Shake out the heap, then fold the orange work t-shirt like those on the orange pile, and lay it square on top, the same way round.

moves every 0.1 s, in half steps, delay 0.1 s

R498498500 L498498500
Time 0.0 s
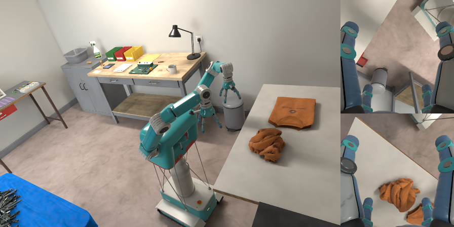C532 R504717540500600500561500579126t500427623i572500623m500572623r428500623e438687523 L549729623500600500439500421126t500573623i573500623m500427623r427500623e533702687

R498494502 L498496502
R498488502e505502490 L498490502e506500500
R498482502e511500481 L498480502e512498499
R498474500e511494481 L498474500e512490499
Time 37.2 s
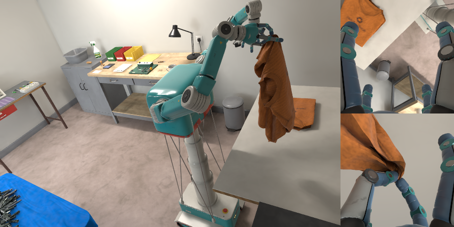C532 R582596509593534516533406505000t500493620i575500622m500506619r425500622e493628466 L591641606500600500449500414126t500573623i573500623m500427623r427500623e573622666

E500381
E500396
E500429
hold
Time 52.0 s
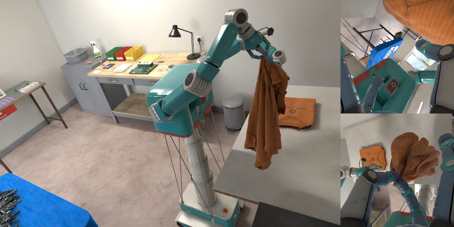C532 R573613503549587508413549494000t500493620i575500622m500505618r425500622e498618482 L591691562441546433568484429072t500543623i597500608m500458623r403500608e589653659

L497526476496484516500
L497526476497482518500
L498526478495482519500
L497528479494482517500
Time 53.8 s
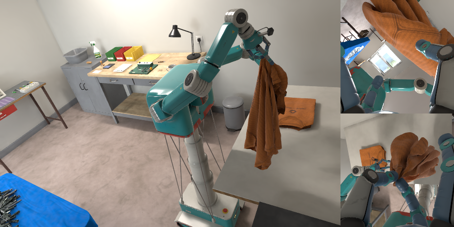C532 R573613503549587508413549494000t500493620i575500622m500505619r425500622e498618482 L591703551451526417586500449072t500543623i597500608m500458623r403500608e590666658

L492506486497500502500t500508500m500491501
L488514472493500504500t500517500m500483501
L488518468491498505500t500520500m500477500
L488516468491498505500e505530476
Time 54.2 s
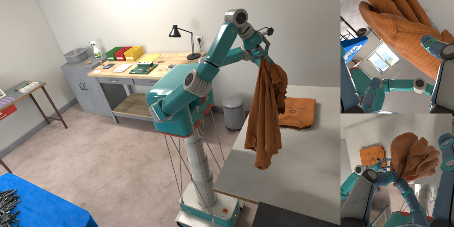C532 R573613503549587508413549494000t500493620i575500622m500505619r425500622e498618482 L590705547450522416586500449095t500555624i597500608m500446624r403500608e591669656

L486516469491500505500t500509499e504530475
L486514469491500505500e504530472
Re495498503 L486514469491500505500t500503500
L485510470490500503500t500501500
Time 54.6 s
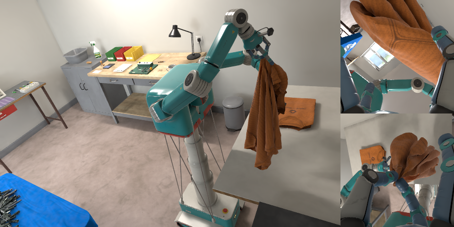C532 R573614503549587508413549494000t500493620i575500622m500505619r425500622e498618482 L587710539450514415586500449121t500567623i597500608m500433623r403500608e592677648

L485508470491498505500
L483508471491498505500
L483506471491500505500
L484504472491500505500
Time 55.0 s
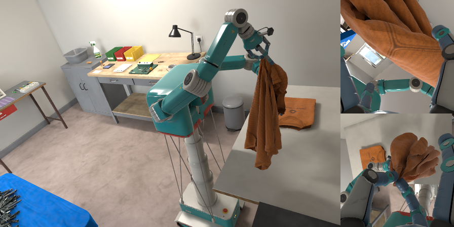C532 R573613503549587508413549494000t500493620i575500622m500505619r425500622e497618482 L584712532449507414586500449121t500567623i597500608m500433623r403500608e592684643

L481500472
L481500472
L480498470
L481498472
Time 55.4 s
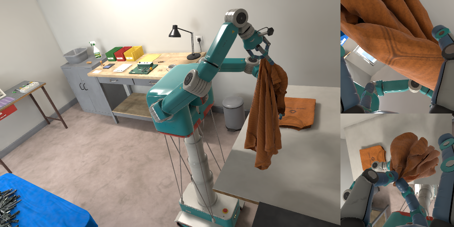C532 R573613503549587508413549494000t500493620i575500622m500505619r425500622e497618482 L580712525449504414586500449121t500567623i597500608m500433623r403500608e591688638

L481498472
L481498472
L480498470
L481498472
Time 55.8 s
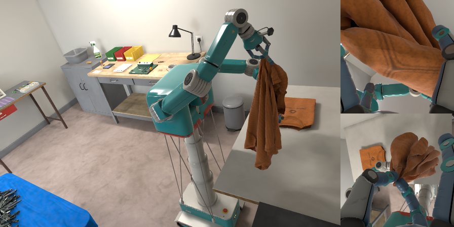C532 R573613503549587508413549494000t500493620i575500622m500505619r425500622e497618482 L576713519449504414586500449121t500567623i597500608m500433623r403500608e591689633

L481498472
L480496474
L486496485
hold
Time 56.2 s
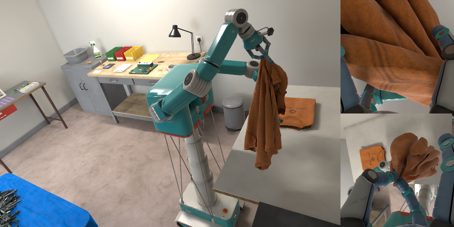C532 R573613503549587508413549494000t500493620i575500622m500505619r425500622e497618482 L573713513449504414586500449121t500567623i597500608m500433623r403500608e590690628

hold
L499498503
hold
hold
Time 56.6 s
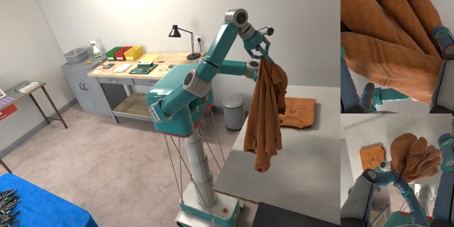C532 R573613503549587508413549494000t500493620i575500622m500505619r425500622e497618482 L573713514449504414586500449121t500567623i597500608m500433623r403500608e590690628

hold
hold
hold
hold
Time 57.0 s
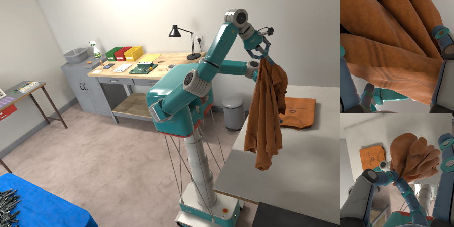C532 R573613503549587508413549494000t500493620i575500622m500505619r425500622e497618482 L573713514449504414586500449121t500567623i597500608m500433623r403500608e590690628

hold
hold
hold
hold
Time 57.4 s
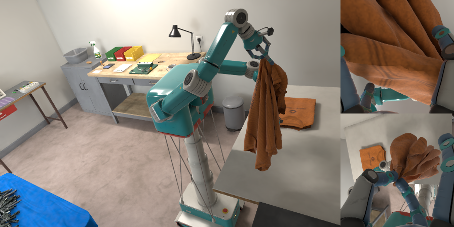C532 R573613503549587508413549494000t500493620i575500622m500505619r425500622e497618482 L573713514449504414586500449121t500567623i597500608m500433623r403500608e590690628

hold
hold
hold
hold
hold
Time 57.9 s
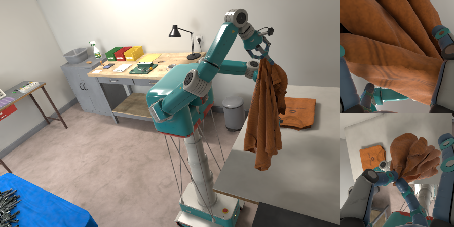C532 R573613503549587508413549494000t500493620i575500622m500505619r425500622e497618482 L573713514449504414586500449121t500567623i597500608m500433623r403500608e590690628

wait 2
L499496503t500496500m500503500
Lt500494500m500505500
L500496504
L500496504t500497500m500504500
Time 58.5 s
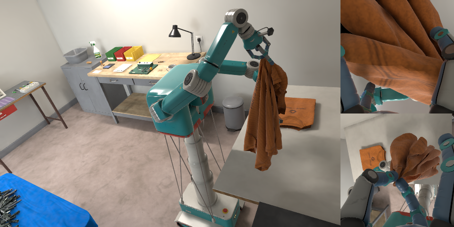C532 R573613503549587508413549494000t500493620i575500622m500505618r425500622e497618482 L574713514449504414586500449112t500563623i597500608m500437623r403500608e591690629

L499496505t500498500m500504500
L499496505m500505500
Lt500498500m500505500
Lt500497500m500505500
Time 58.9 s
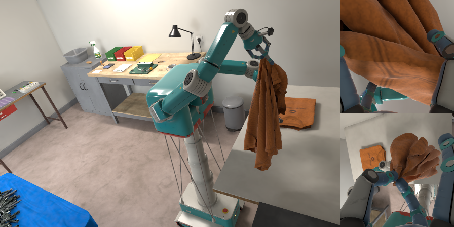C532 R573613503549587508413549494000t500493620i575500622m500505618r425500622e497618482 L574713515449504414586500449104t500560623i597500608m500442623r403500608e591690629

Lt500497500m500505500
Lt500497500m500505500
Lt500497500m500505500
Lt500497500m500505500
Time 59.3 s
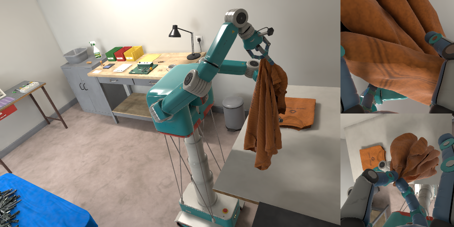C532 R573613503549587508413549494000t500493620i575500622m500505618r425500622e497618482 L574713515449504414586500449095t500556623i597500608m500448623r403500608e591690629

Lt500496500m500505500
Lt500496500m500505500
Lt500496500m500505500
Lt500496500m500505500
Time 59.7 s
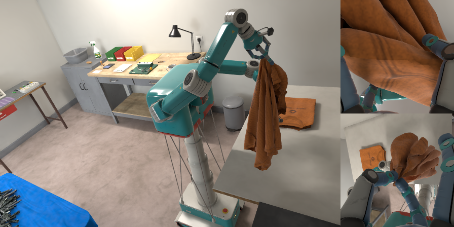C532 R573613503549587508413549494000t500493621i575500622m500505618r425500622e497618482 L574713515449504414586500449086t500552623i597500608m500453623r403500608e591690629

Lm500505500
Lt500497500m500505500
Lt500496500m500505500
Lt500496500m500505500
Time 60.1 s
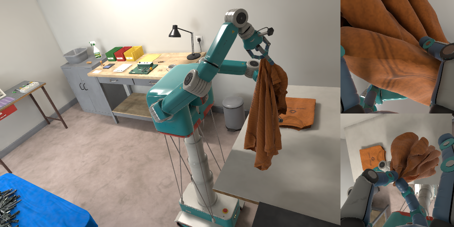C532 R573613503549587508413549494000t500493621i575500622m500505618r425500622e497618482 L574713515449504414586500449075t500548623i597500608m500459623r403500608e591690629

Lt500495500m500505500
Lt500495500m500505500
Lt500495500m500505500
Lt500495500m500505500
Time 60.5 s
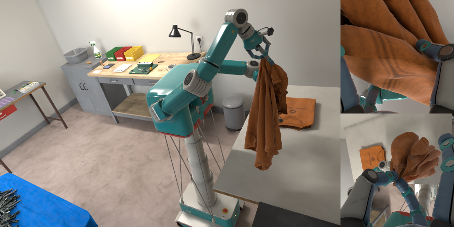C532 R573613503549587508413549494000t500492621i575500622m500505618r425500622e497618482 L574713515449504414586500449064t500542623i597500608m500464623r403500608e591690629

Lt500495500m500505500
Lt500495500m500505500
Lt500495500m500505500
Lt500495500m500505500
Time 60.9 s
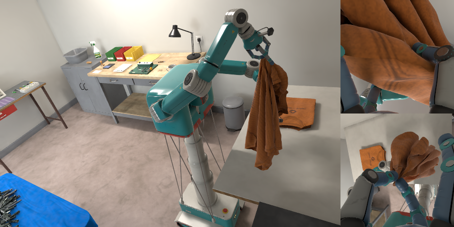C532 R573613503549587508413549494000t500492621i575500622m500505618r425500622e497618482 L574713515449504414586500449052t500536623i597500608m500470623r403500608e591690629

Lt500495500m500505500
Lt500495500m500505500
Lt500495500m500506500
Lt500495500m500506500
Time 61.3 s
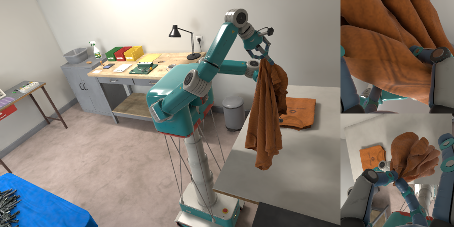C532 R573613503549587508413549494000t500492621i575500622m500505618r425500622e497618482 L574713515449504414586500449041t500529623i597500608m500475623r403500608e591690629

Lt500495500m500506500
Lt500495500m500506500
Lt500495500m500506500
Lt500495500m500506500
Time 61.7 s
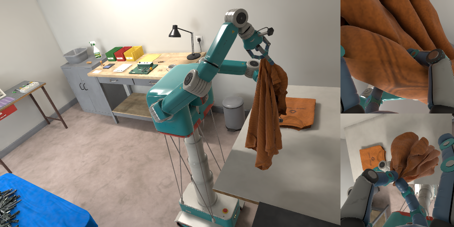C532 R573613503549587508413549494000t500492621i575500622m500505618r425500622e497618482 L574713515449504414586500449028t500523623i597500608m500482624r403500608e591690629

Lt500495500m500506499
Lt500495500m500507499
Lt500495500m500506500
Lt500494500m500506500
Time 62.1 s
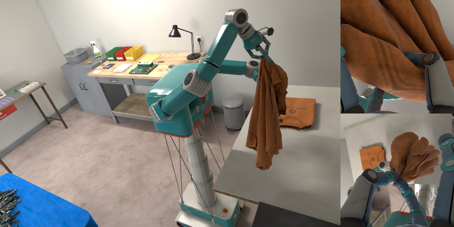C532 R573613503549587508413549494000t500492621i575500622m500505618r425500622e497618482 L574713515449504414586500449017t500518623i597500608m500487623r403500608e591690629

Lt500494500m500506500
Lt500494499m500507499
Lt500493499m500509501
Lt500493499m500509500
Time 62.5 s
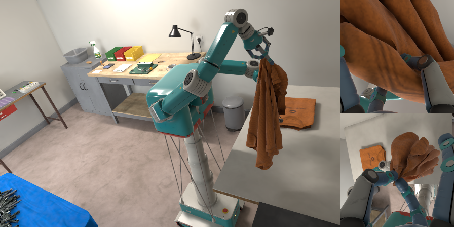C532 R573613503549587508413549494000t500492621i575500622m500505618r425500622e497618482 L574713515449504414586500449007t500512624i597500608m500492625r403500608e591690629

Lt500493499m500510498
Lt500493499
Lt500489494i498500502m500521490r502500502
Lt500477484i495500504m500539473r505500504
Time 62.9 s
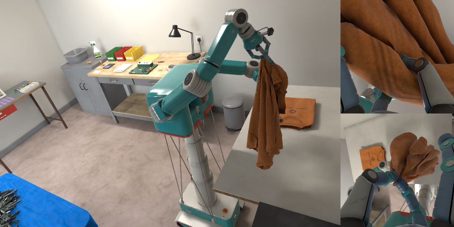C532 R573613503549587508413549494000t500492621i575500622m500505618r425500622e497618482 L574713515449504414586500449003t500509625i597500608m500493628r403500608e591690629

Lt500469473i495500504m500550452r505500504
Lt500467473i495500504m500550451r505500504
Li495500504r505500504
Li495500504r505500504
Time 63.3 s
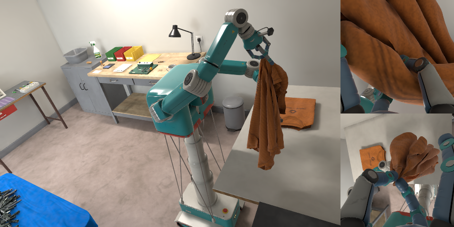C532 R573613503549587508413549494000t500492621i575500622m500505618r425500622e497618482 L574713515449504414586500449000t500510625i591500613m500496627r409500612e591690629

Li494500504r506500504
Li494500504r506500504
Li494500504r506500504
Li494500503r506500503
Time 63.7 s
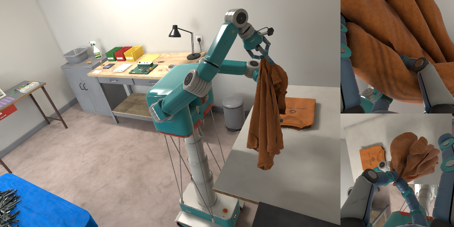C532 R573613503549587508413549494000t500492621i575500622m500505618r425500622e497618482 L574713515449504414586500449000t500510625i585500617m500496627r415500617e591690629

Lr505500503
Li497500502r504500502
Li496500502r504500502
hold
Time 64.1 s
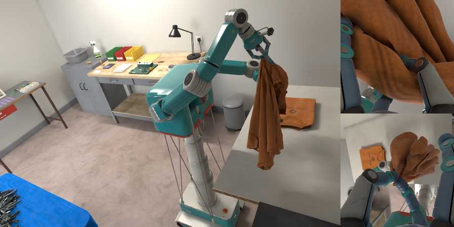C532 R573613503549587508413549494000t500492621i575500622m500505618r425500622e497618482 L574713515449504414586500449000t500510625i579500621m500496627r421500620e591690629

L500494504i499500500r503500501
R494500497 L511480523503500498500i499500500
R490502492 L525464546509500495500i499500500r502500501
R488504488 L531456556510500494500
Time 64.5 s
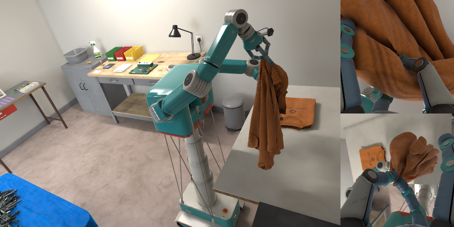C532 R572614501549587508413549495000t500492621i575500622m500505618r425500622e497618480 L577709519450508414586500450000t500510625i576500621m500496627r424500621e592685634

R489504490 L529454557510500494500
R491504489 L530454554510500494500e505432544
R488504488 L528452551510502494500
R488504488 L526452548510502494500
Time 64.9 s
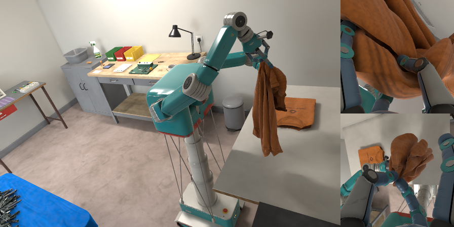C532 R570616499549587508413549494000t500492621i575500622m500505618r425500622e496620476 L584700531450516415586500450000t500510625i576500622m500496627r425500622e593670644

R488504488 L524454544512502493500
R488504488 L522450541511500491500
R490504487 L520450537509500492500
R490504487 L517450532510502494500
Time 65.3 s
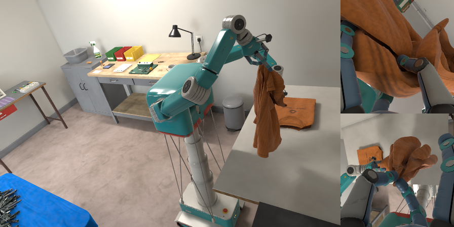C532 R569617496549587508413549494000t500492621i575500622m500505618r425500622e494622472 L589690540452526416587500450000t500510625i576500622m500496627r425500622e592658651

R488504488 L515448526510502494500
R488504488 L513448522511500491500
R489504485 L509446520510498489500
R487504487 L508446518512498488500
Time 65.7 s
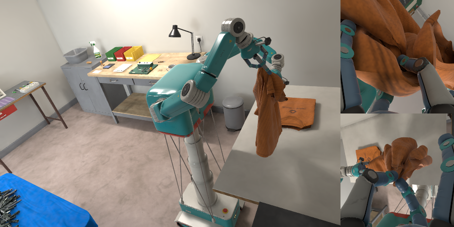C532 R567619493549587508413549494000t500492621i575500622m500505618r425500622e493623469 L593680545454535419587499450000t500510625i576500622m500496627r425500622e589648654

R487504487 L510446517512498488500
R489504485 L510446517512498488500
R490504487 L510444517512496488500e480452505
R488504488 L509444516512496488500e479454500
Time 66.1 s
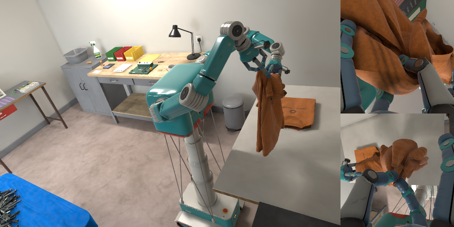C532 R565621490549587508413549494000t500492621i575500622m500505618r425500622e491625466 L595669549459546421588496452000t500510625i576500622m500496627r425500622e586638655

R487502487 L508442514510498489500e481460499
R486502485 L508442514512498488500
R488504484 L508442514512498488500
R489504485 L507442512512498488500
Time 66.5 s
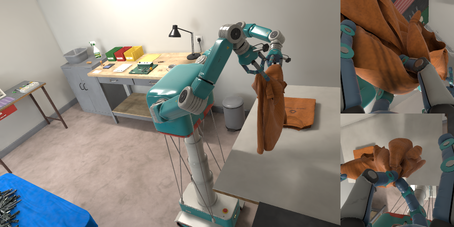C532 R563622486549587508413549494000t500492621i575500622m500505618r425500622e489627463 L598657552465556425588492453000t500510625i576500622m500496627r425500622e582629655

R489504485 L506440510512498488500
R487504487 L507440508512498488500
R486504485 L507440508510498489500
R486502485 L506438506510496489500
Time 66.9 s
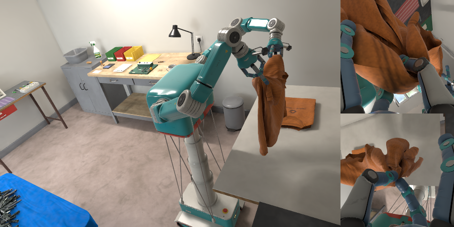C532 R561624483549587508413549494000t500492621i575500622m500505618r425500622e487629460 L600645554471565429588489454000t500510625i576500622m500496627r425500622e579623652

R488502484 L506436506512496488500
R489504485 L502436503512498488500
R486504485 L503438501512498488500
R486504485 L503438501512498488500
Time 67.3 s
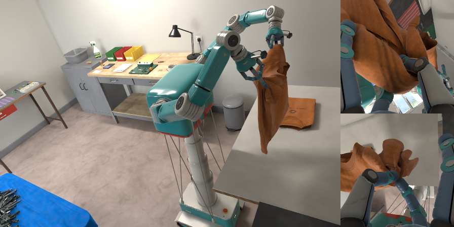C532 R559625479549587508413549495000t500492621i575500622m500505618r425500622e484630458 L602632555479573435588486455000t500510625i576500622m500496627r425500622e575616646

R488502484e484502489 L503440501510498489500
R492500491 L500460500505498492500
hold
hold
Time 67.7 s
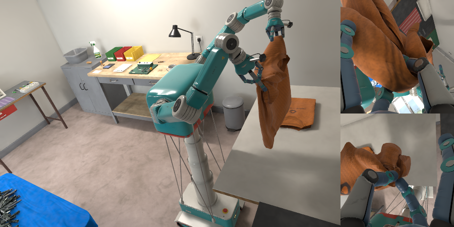C532 R557626477549587508413549494000t500492621i575500622m500505618r425500622e482631456 L602624554483577438588483455000t500510625i576500622m500496627r425500622e573612641

hold
hold
hold
hold
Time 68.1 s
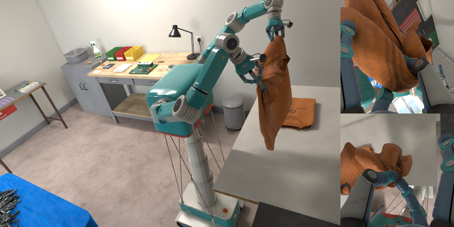C532 R557626477549587508413549494000t500492621i575500622m500505618r425500622e482631456 L602624554483577438588483455000t500510625i576500622m500496627r425500622e573612641

hold
hold
hold
hold
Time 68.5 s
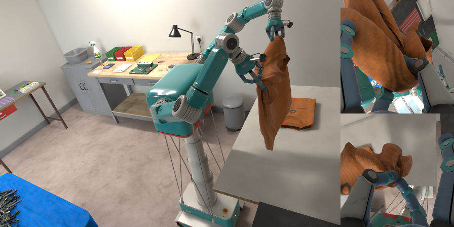C532 R557626477549587508413549494000t500492621i575500622m500505618r425500622e482631456 L602624554483577438588483455000t500510625i576500622m500496627r425500622e573612641

hold
hold
hold
hold
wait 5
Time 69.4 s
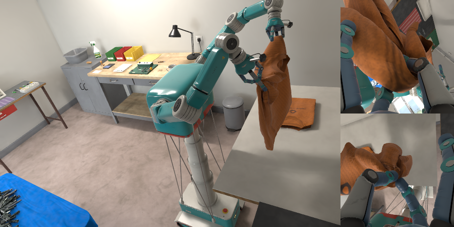C532 R557626477549587508413549494000t500492621i575500622m500505618r425500622e482631456 L602624554483577438588483455000t500510625i576500622m500496627r425500622e573612641

hold
R505474497 L505474497
R514450492 L516450491
R517440490 L519442489
R516444491e527470547 L516448491
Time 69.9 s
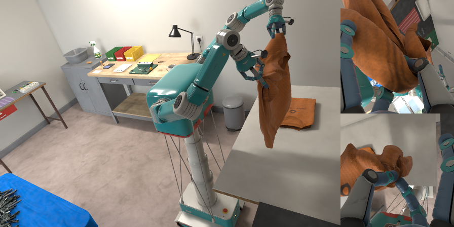C532 R560619476549587508413549494000t500492621i575500622m500505618r425500622e486625462 L605618553483577438588483455000t500510625i576500622m500496627r425500622e572611632

R498486501e514506508 L498488501
R479536512e482534462 L479534512500500500500e499498554
R468562517e464546442 L468558521
R466566520t500523481e464548447 L464562521
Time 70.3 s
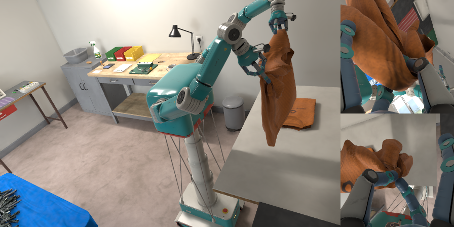C532 R559621476549587508413549494000t500492621i575500622m500505618r425500622e484629458 L604619554483577438588483455000t500510625i576500622m500496627r425500622e572611639

R466564520 L466562520
R469564518 L470564520
R476554514 L475552517
R495508503e484500493 L495508503
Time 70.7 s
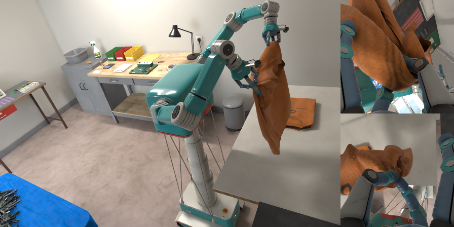C532 R552635480549587508413550494000t500492621i575500622m500505618r425500622e478639450 L597634558483577438588483455000t500510625i576500622m500496627r425500622e572614651

R514464492e500464516 L516466491
R523444484e514458529 L524446486
R526446485e524464532 L528446484
R526446485 L528446484
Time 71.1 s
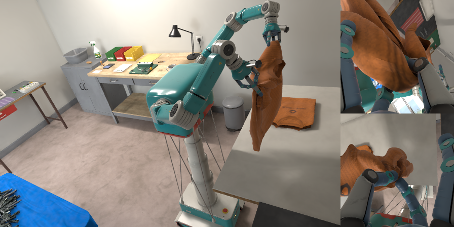C532 R555630478549587508413549495000t500492621i575500622m500505618r425500622e479633453 L600629556483577438588483455000t500510625i576500622m500496627r425500622e572613646

R526442485 L526444485
R524444486 L524446486
R521450488 L526446485
R512470493e528492528 L521454488
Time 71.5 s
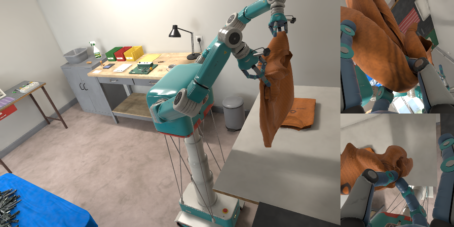C532 R561618474549587509413549494000t500492621i575500622m500505618r425500622e486623464 L607616552483577438588483455000t500510625i576500622m500496627r425500622e572611627

Re519508509 L509474492
hold
hold
R496494505
